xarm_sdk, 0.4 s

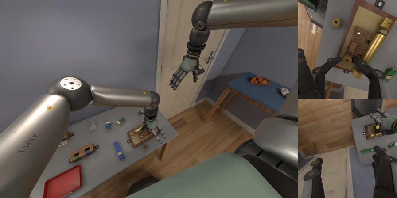R 502 -379 351, 0 0 -100, 0 100 0, 126, tips 0 -75 145, 23 74 147, 0 74 147, -23 74 147. L 430 -148 64, -1 0 -100, 89 46 0, 30, tips 0 25 145, 23 -102 129, 0 -23 147, -23 -101 130. Base. Camera 132 -30 691, 66 -23 -71, -34 -94 0
right.set_servo_cartesian([502.0, -379.2, 350.8, 179.9, -0.1, 180.0])
right.set_gripper_position(850)
right.move_thumb(0.0, -75.3, 145.1)
right.move_index(23.0, 73.6, 146.7)
right.move_middle(0.0, 73.6, 146.7)
right.move_ring(-23.0, 73.6, 146.7)
left.set_servo_cartesian([430.4, -147.9, 64.0, -179.8, -0.2, 117.5])
left.set_gripper_position(204)
left.move_thumb(0.0, 24.8, 144.7)
left.move_index(23.0, -102.3, 129.4)
left.move_middle(0.0, -23.1, 146.8)
left.move_ring(-23.0, -101.3, 130.4)
base.move(0.0, 0.0, 0.0)

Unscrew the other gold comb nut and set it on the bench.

right.set_servo_cartesian([501.9, -379.4, 350.5, 179.9, -0.1, 180.0])
left.set_servo_cartesian([430.5, -148.8, 60.6, -179.8, -0.2, 67.7])
left.set_gripper_position(200)
left.move_thumb(0.0, 24.7, 144.6)
left.move_index(23.0, -102.3, 129.5)
left.move_middle(0.0, -22.8, 146.7)
left.move_ring(-23.0, -102.9, 129.2)
base.move(0.2, 0.0, 0.0)
